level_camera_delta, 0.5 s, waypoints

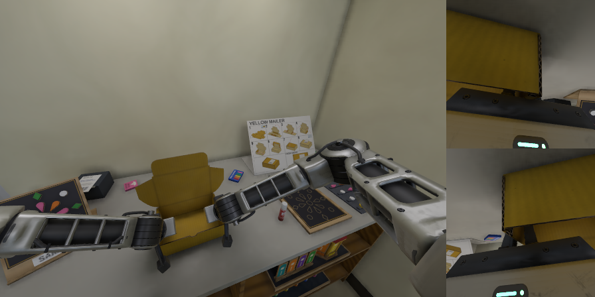R -21 475 392, -18 78 60, -93 6 -36, 14. L -217 490 322, -22 81 54, -94 -2 -34, 17. Base. Camera 1290, 0 46 89, 100 0 0

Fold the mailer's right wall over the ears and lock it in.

R511524505501502494496 L498512500501500501500 B500500500
